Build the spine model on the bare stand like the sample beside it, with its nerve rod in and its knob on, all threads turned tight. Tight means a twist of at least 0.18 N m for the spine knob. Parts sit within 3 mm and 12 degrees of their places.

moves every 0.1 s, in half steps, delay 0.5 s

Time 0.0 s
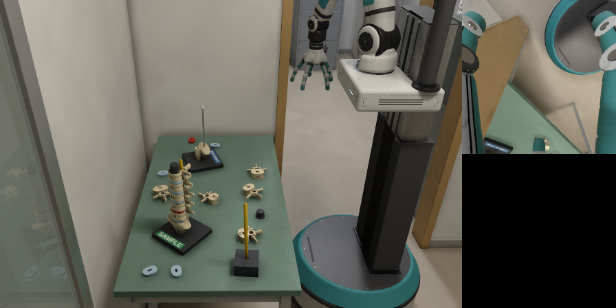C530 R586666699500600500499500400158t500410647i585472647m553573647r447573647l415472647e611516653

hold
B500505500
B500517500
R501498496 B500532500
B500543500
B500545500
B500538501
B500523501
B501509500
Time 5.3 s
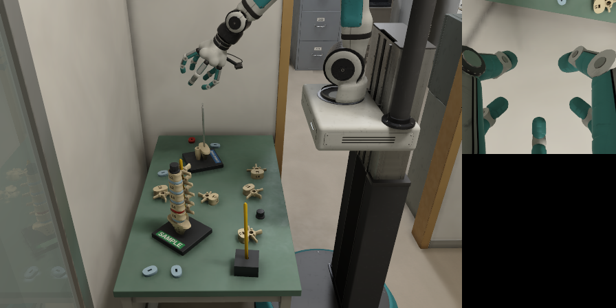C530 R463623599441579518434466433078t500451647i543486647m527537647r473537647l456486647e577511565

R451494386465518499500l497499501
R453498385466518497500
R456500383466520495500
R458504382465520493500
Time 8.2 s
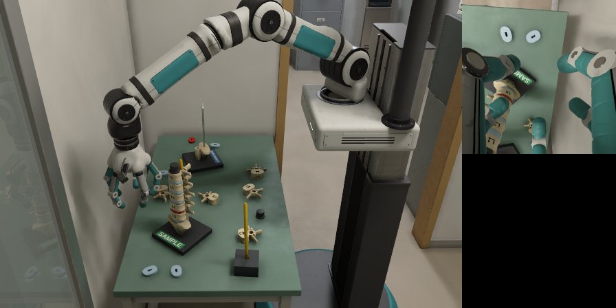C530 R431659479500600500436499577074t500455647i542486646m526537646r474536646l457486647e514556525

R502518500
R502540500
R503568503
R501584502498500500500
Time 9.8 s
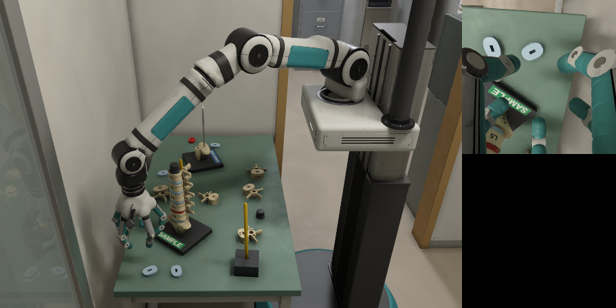C530 R432693479501600500436500577074t500455647i542486646m526537646r474536646l457486647e507576522

R513562499500514502500i496502500m498496500r502496500
R511572499500516502500t500505500i496502500m497496500r503496500l505501500
R510576501500512500500t500501500i499500500m499499500r501499500l501500500
R508572500500506500500t500505499i495502499m496495499r504495499l506502499
R506558501t500501500i499500500m499499500r501499500l501501500
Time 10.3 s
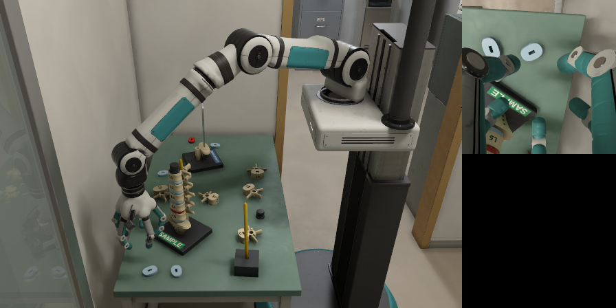C530 R431694479500600500437500577074t500455647i542486646m526537646r474536646l457486647e507577521

R504546501498502501500t500502500i499500500m499498500r501498500l502501500
R501532502t500499500i499500500m500499500r500499500
R501522502
R501514502i499500500
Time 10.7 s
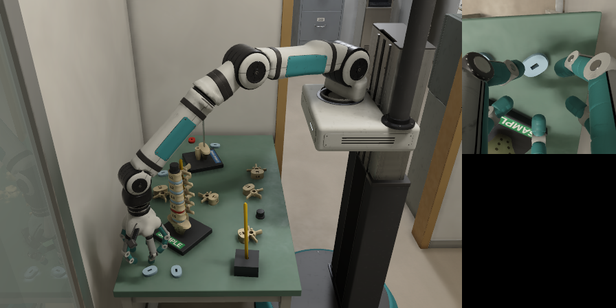C530 R434708478500600500445500584063t500462647i538488646m524533647r476533647l462488647e505588520

R502510500
hold
hold
Rr501500500
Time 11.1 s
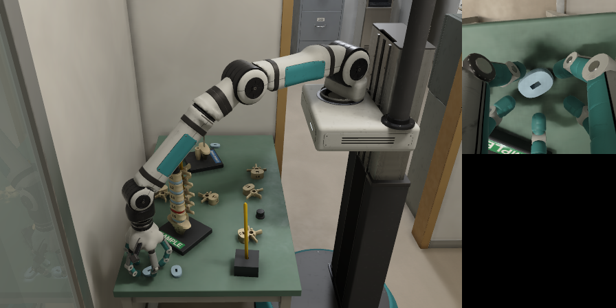C530 R434721478500600500447500585059t500464647i536488646m522531647r478531647l465489646e505597519

hold
Rt500503500i498501500m498498500r502498500l503501500
Rt500505500i496501500m497497500r503497500l504501500
Rm497497500l504501500
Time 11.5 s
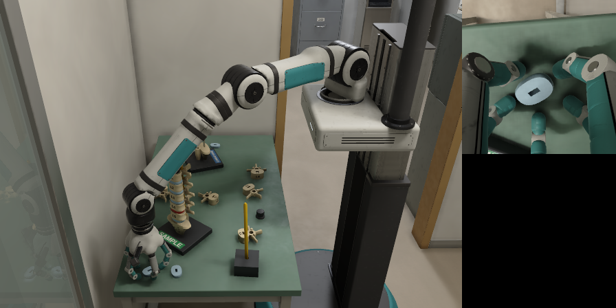C530 R434724478500600499447500585058t500463646i535488646m522530646r478530646l465489646e505599519

Rt500505500i496501500m497497500r502497500l504501500
Rt500504500i496502500m497496500r502497500l504501500
Rt500504500r502497500l504501500
Rt500504500i496502500m498496500r502497500l504501500
Rt500505500i496501500m498496500r502497500l504501500
Rt500505500i501499500m497496500r502497500l499500500
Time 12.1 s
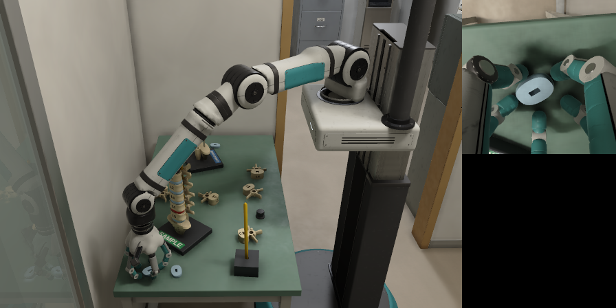C530 R434724478500600500447500585051t500467646i532489646m520528646r480528646l468490646e505600519

Rt500499500i501499500r502497500
Rm497496500r502497500l499499500
Rm497496500r502496500
Rr502497500
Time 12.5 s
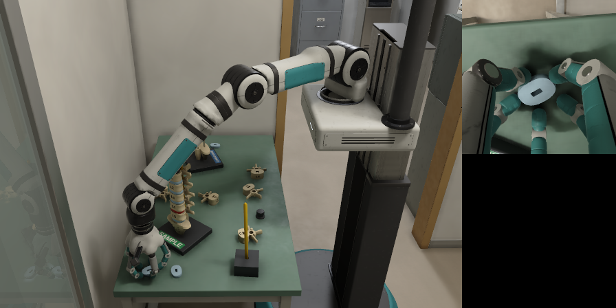C530 R434724478500600499447501585042t500472647i529491647m517523646r483524646l471491647e505599519

Rm497496500r503496500
Rm497496500
Rm500500499r503496500
Rm501501500r503496500
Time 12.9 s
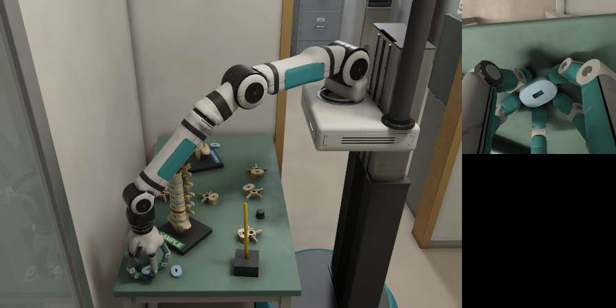C530 R434724478500600499447501585036t500473647i529491647m514519646r485521646l471491646e505600519

Rr503496500
Rt500504498i496501498m497496498r502497498l504502498
Rt500507497i491503497m494491496r504494496l509503497
Rt500510496i487504495m491488494r506491494l513504495
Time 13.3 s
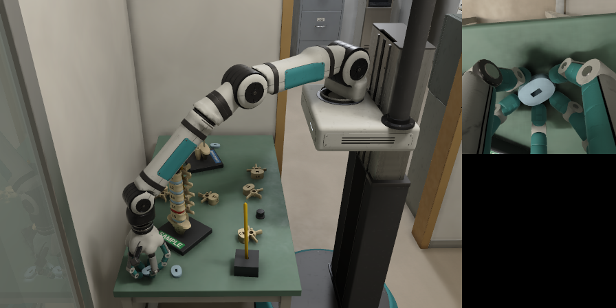C530 R434724478500600499447500585031t500472647i529491647m512516647r487517647l471490647e504599519

Rm493491494
R501498502m494491495l511503496
Rm495491495
hold
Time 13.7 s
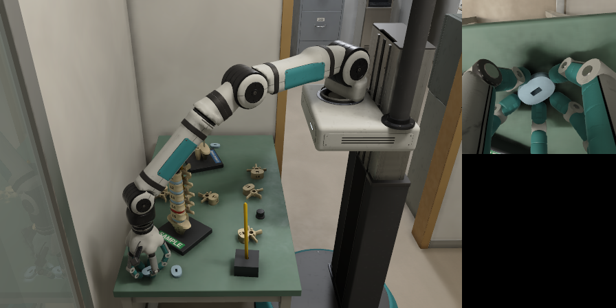C530 R434724478500600500447500585029t500472646i529491646m512516646r489516647l472491646e505599519

hold
hold
hold
hold
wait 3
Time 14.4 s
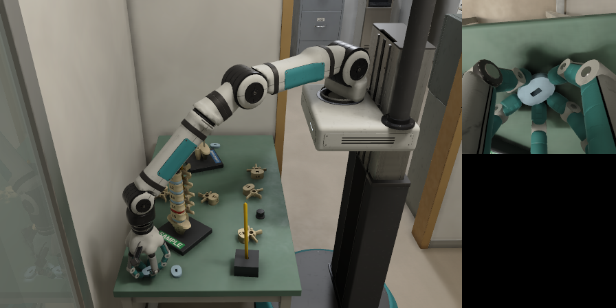C530 R434724478500600499447501585026t500473646i528491646m510514646r489515646l473491646e504600519

Rm496490495r504491495l511502496
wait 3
R502482500
R501464502
R496448501499496504500
R489442503496492507500
R478438505492486516500
R471436509490478524500
R464426518488472530500
R462416527489470534500
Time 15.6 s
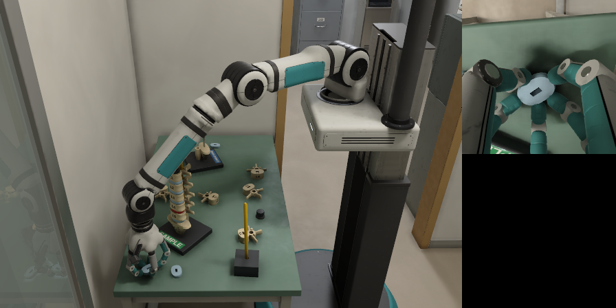C530 R434721478500600499447501585026t500473646i528491646m510514646r489515646l473491646e505596519

R464406542495470536500
R469402556499470537500
R476404570502472533500
R483408580507476529500i489502495m497490495l512502495
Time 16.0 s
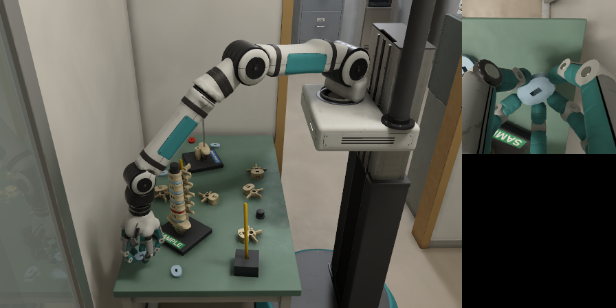C530 R429708479489599494438498579026t500473646i528491646m510514646r489515646l473491646e505581521

R488412586510478525500
R494418589513480522500
R498424595514484518500
R503426600516486517500
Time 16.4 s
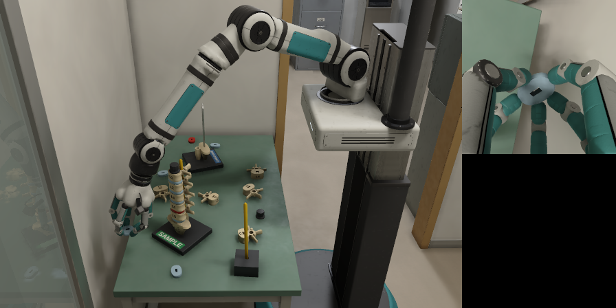C530 R420689487465592484424483563026t500473646i528491646m510514646r489515646l473491646e509561529

R507428603517488515500
R509432603517488513500
R510434604518490509500i489503496r503492496
R512436606517492506500
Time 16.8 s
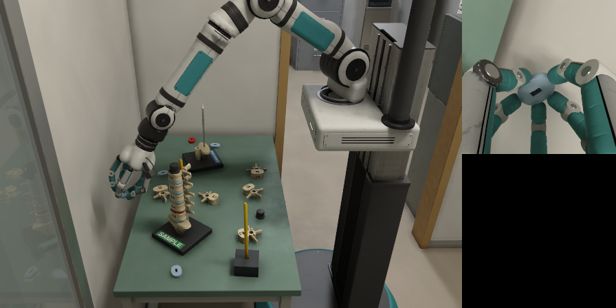C530 R417670505451585482420463547026t500473646i528490646m511514646r489514646l473491646e516544540

R516438607517494506500
R520440608517494504500
R522444609520494503500
R525446612518496503500
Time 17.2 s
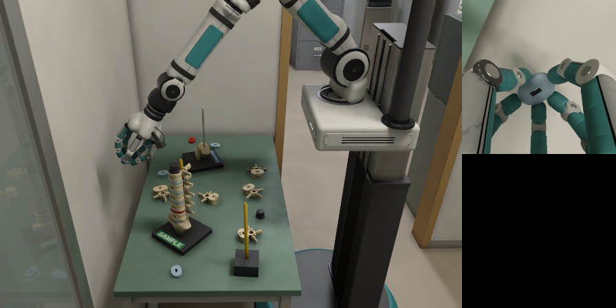C530 R418654526443581487421449534026t500472646i528490646m511514646r489514646l473491646e525532551

R529448613519496499500
R533452612519496497500
R536458610518496492500
R540466609518494488500
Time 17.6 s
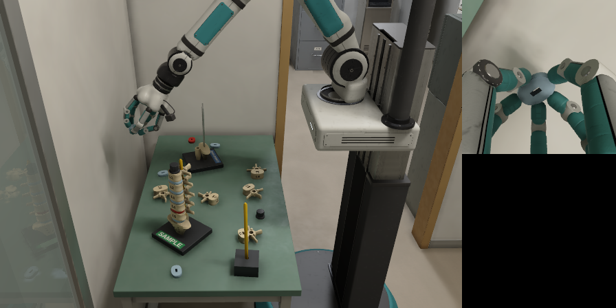C530 R421641549439579495422442522026t500472646i528490646m511514646r489514646l473491646e535524559

R546472611517492484500
R552482610516492479500
R557494608513490472500
R562504605511486466500m497491495r502493496l512501495
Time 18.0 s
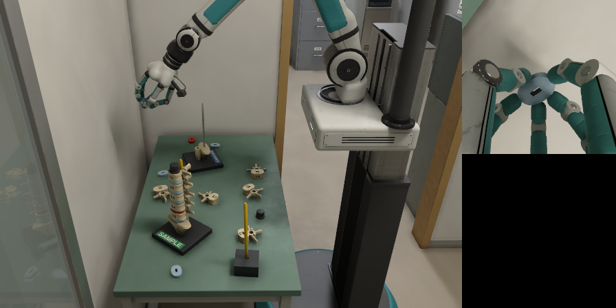C530 R427630573440580503421439510026t500472646i528490646m511514646r489514646l473491646e546518566

R564514597508484461500
R564524587502482459500
R562528572497482462500
R557528558494484466500
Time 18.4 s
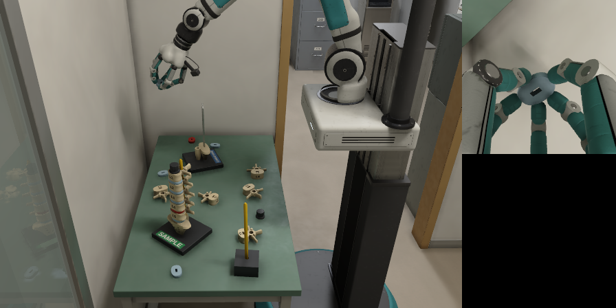C530 R435624594447584509415447500026t500472646i528490646m511514646r489514646l473491646e553516570

R550528546493488469500
R542530536494490474500
R533532525495492480500
R523532516495494486500
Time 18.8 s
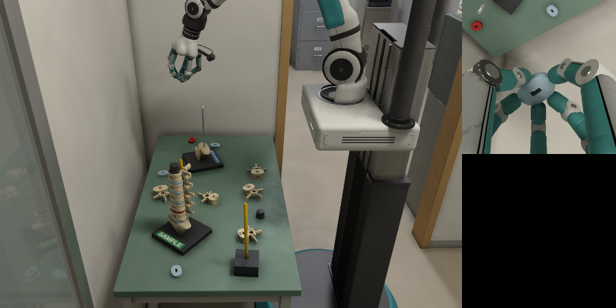C530 R450626615469594510405470487026t500472647i528490646m511514645r489514645l473490646e550517577

R515520508
R505506503
R504500501500500500500t500510496i488503495m498491496r502494497
hold
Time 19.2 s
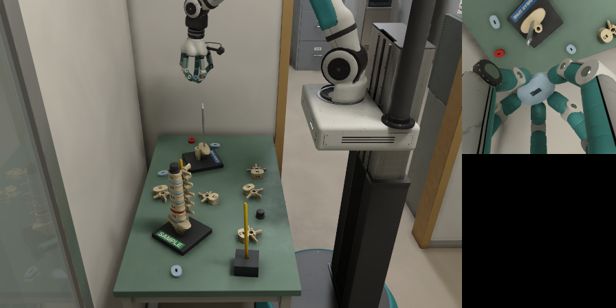C530 R463634628494600503403495476026t500472647i528490646m510514645r489514645l473490646e544521584

hold
hold
hold
hold
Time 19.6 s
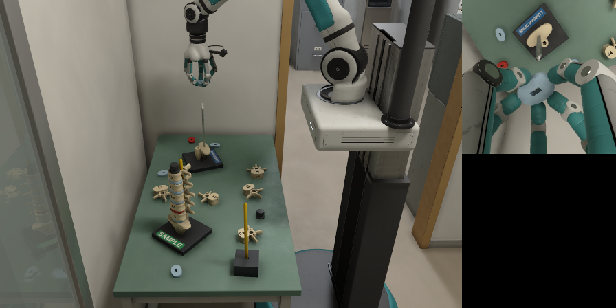C530 R466639630500600500404500473026t500472647i528490646m510514645r489514645l473490646e542523587

R501498496
hold
R502498499
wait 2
R504510499500498500500i489502496m499491496r501495498
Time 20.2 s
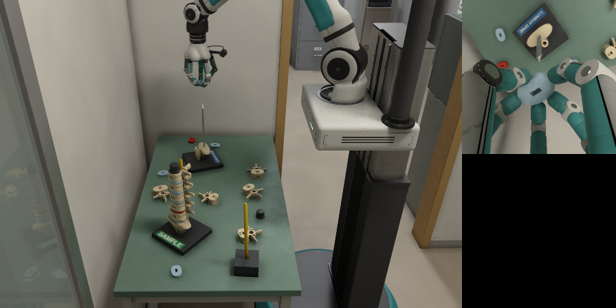C530 R466639630500600500404500473026t500472647i528490646m511514645r489514645l473490646e542523587

R505524497
R503534497500498502500t500509496i490502496m499492497r500496499l511501496
R503538497m499493497l510500496
R504540499t500508496i491502496r501497499
R504536499
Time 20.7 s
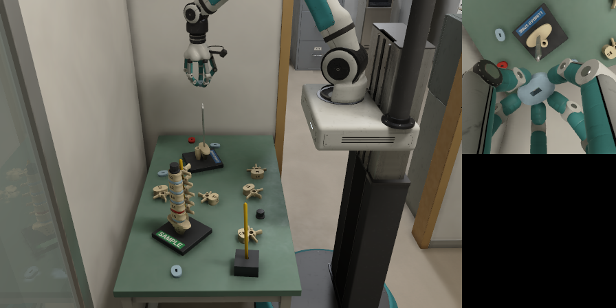C530 R466639630500600500404500473026t500472647i528490646m511514645r489514645l473490646e542523586

R502530499m499493497
R502526500t500508497i491502497
R502520500l509500496
R502518500
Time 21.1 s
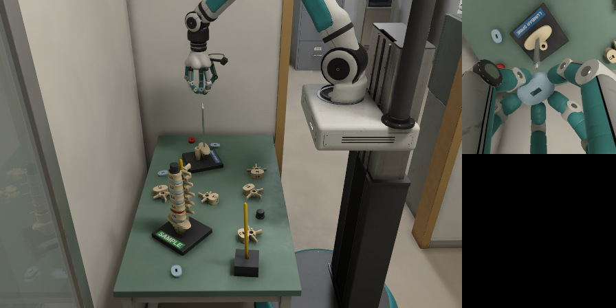C530 R466647629500600500404500471027t500472646i528490646m511514646r488515646l473490646e539525588

R502514499
R502510499
R502506499
R502506500
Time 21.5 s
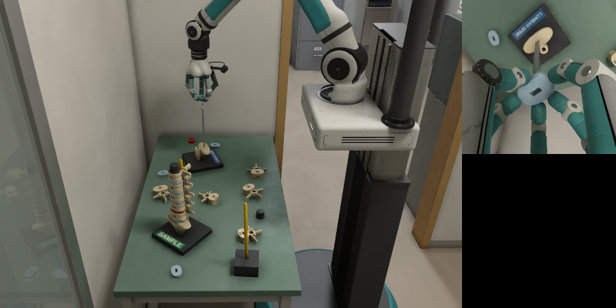C530 R466654629500600500404500471027t500472646i528490646m511514646r489515646l473490646e536527590

R502508500
R502508500
hold
hold
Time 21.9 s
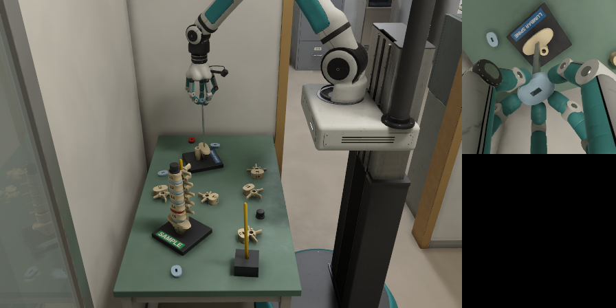C530 R466657629499600500404499472027t500472646i528490646m511514646r489515646l473490646e535529590

hold
R502508499
R502516499498498500500
R502522499
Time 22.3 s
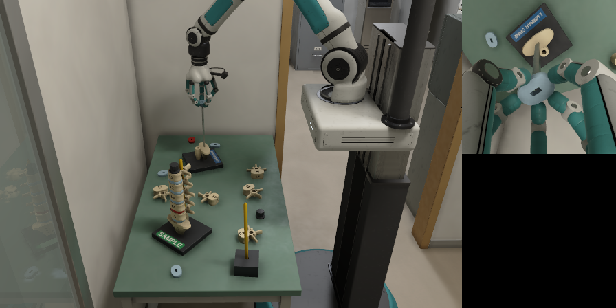C530 R466659629500600500404500471027t500472646i528490646m511514646r489515646l473490646e534530591

R502524500500500500500
R504522501
R502518499
hold
hold
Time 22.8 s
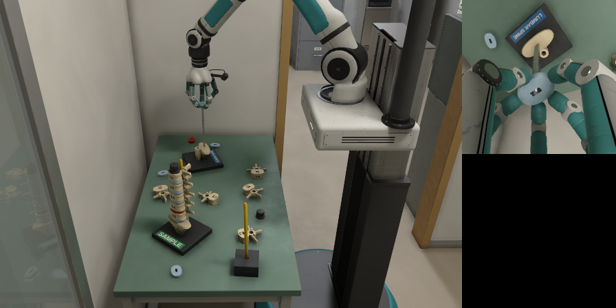C530 R467661629500600499404500471027t500472646i528490646m511514646r489515646l473490646e533531592

hold
Rt500497499i499500500m501502500r500499500l501501500
Rr501500500
hold
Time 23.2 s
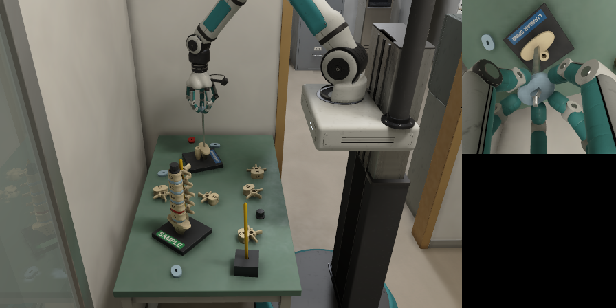C530 R466666629500600499404500471027t500473646i528491646m511514646r489515646l473490646e531533593

Rt500497500i499500500m502501500r501499499
Rt500495501m501500500
Rt500495501r501498499
Rt500495501r501497499
hold
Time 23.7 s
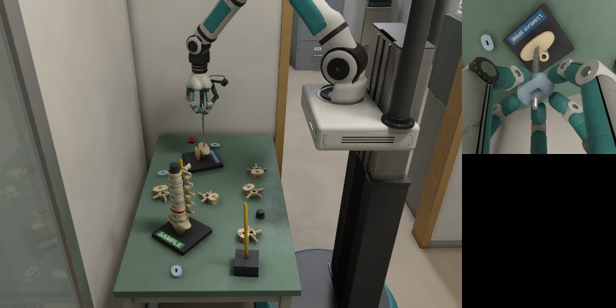C530 R466666629500600499404500471030t500470645i528491647m512516646r488516647l471491646e530533593

hold
hold
R504506499498500510500
R506514500493500519500
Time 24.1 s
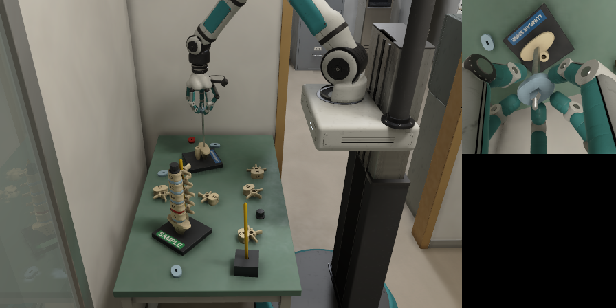C530 R466666629500600499404500471034t500465646i529491647m513516646r488516646l471491646e530533593

R508516500490500524500
R508518500489500526500t500496500r502499499
R510518501491500527500
R508516500492500525500t500495500r503499498
R508512500493500521500t500495500r503498498
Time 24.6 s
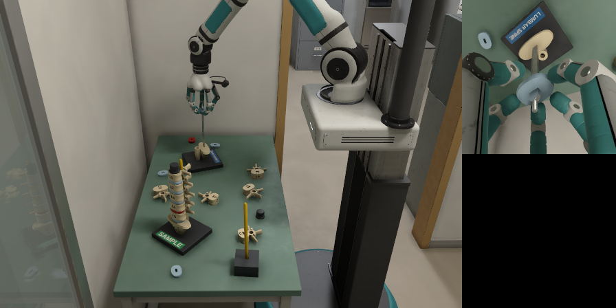C530 R466667629495600498404495471036t500463647i528490647m513516646r487515647l471490647e531533593

R508512500493500519500t500495500m499499500l502500500
R506514500493500519500t500495500m499498499
R508514500493500521500
R508514500493500521500
